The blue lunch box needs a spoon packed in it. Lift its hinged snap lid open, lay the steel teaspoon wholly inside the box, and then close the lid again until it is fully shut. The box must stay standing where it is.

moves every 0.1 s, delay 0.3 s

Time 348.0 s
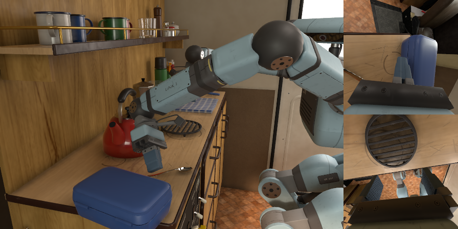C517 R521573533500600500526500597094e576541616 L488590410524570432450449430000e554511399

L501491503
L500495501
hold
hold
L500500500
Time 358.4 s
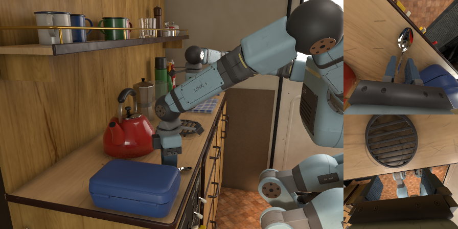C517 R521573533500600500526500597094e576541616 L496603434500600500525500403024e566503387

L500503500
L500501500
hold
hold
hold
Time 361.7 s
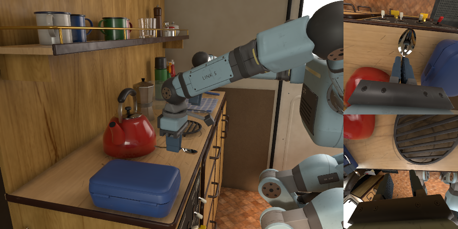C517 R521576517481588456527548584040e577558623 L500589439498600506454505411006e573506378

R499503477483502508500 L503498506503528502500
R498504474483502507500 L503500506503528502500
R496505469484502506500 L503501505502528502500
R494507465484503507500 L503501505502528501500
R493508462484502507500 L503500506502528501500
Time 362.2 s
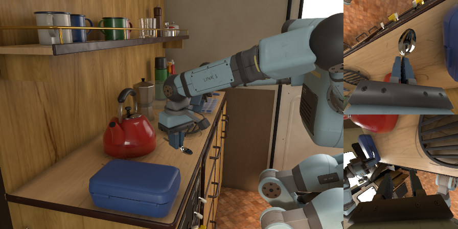C517 R521577504467565431522576561040e579572623 L502587443499599512414506449006e573511374

R492509461484502507500 L503501506502528502500
R492509461484503507500 L503501506502529502500
R493509462484503507500 L503501506502529502500
R493508464485502506500 L503501505502527502500
R493507466486502506500 L503500504502524501500
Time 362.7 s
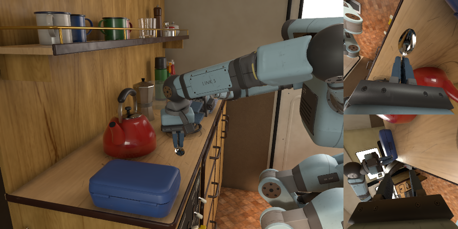C517 R517581484458537417514593534040e579589608 L503588446504599515400503502006e572515374

R495506474489502505500 L503500503502518501500
R497505484493501503500 L502500503501512501500
R498502493 L501500502500506500500
hold
R500500500
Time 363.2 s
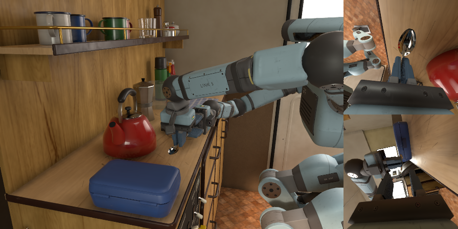C517 R514585467452511413505599510040e582603592 L505588448508598516410500544006e570517374

hold
R500500500500500500484
R498500498501500499500
R497501495503500498500
R495502491505500497500 L500500499
R493503488506500497500
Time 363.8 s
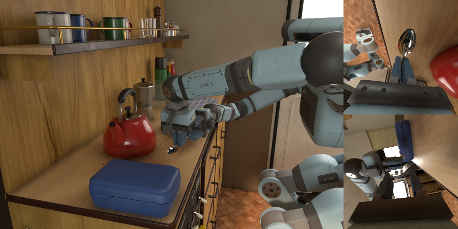C517 R514585465452509413504600508025e582603591 L505588449508598515412500547006e570517374

R493503487505500497500
R493503488504500498500
R494502490
R496502492501501500476
R498501495
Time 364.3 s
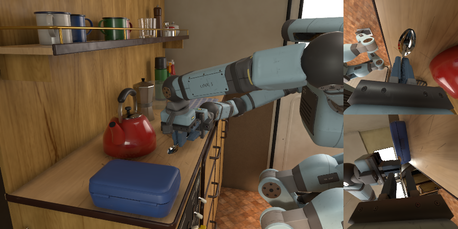C517 R511586460453519414510598517024e578596585 L505588449508598515412500547006e570517374

R499500497
R499500499
hold
hold
hold
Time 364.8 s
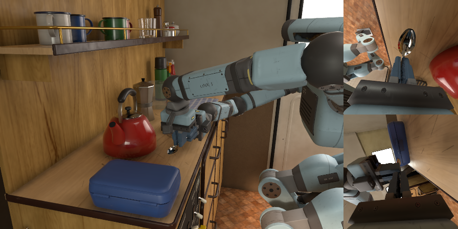C517 R509587456452521415510598518003e578595582 L505588448508598515412500547006e570517374

hold
hold
hold
hold
L500499501500500500524
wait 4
L500495499
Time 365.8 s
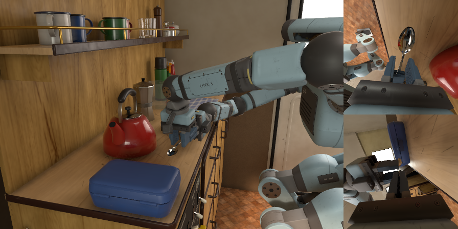C517 R509587456452521415510598518003e578595582 L505588449508599515412500547030e570517374

L499489497
L497481494500499501500
L494475490499498501540
L490476483496495501540
L487480477494492502540
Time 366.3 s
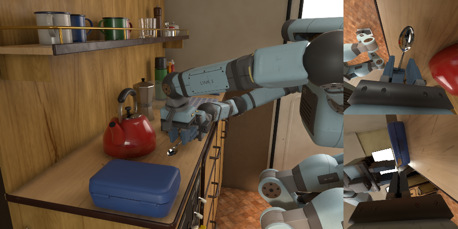C517 R509587456452521415510598518003e578595582 L504584447508599515411500546030e572516373

L488487479494492502540
L491493485495494502535
L496497493
L499499498
hold
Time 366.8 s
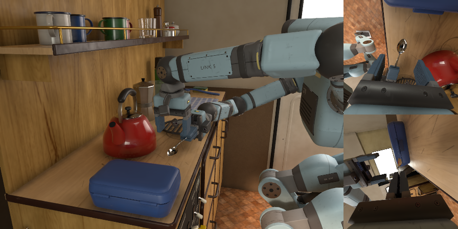C517 R509587456452521415510598518003e578595582 L499574437503600507407500536091e574512372

hold
L500500500
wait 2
L497500493501499500500
L493501485
L487502474502499499500
L482502465502499499500
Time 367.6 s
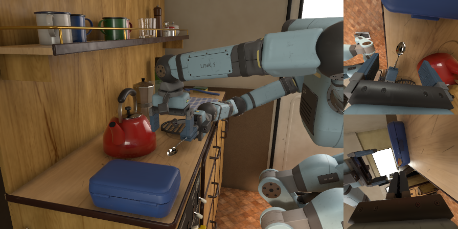C517 R509587456452521415510598518003e578595582 L498574436503600507406500535094e575513372

L480502458503498499500
R500501499 L479503455503498499500
R499502496499500500500 L479504455503498499500
R497504492 L478506456503498499500
R496506489499500500500 L478507456503498500500
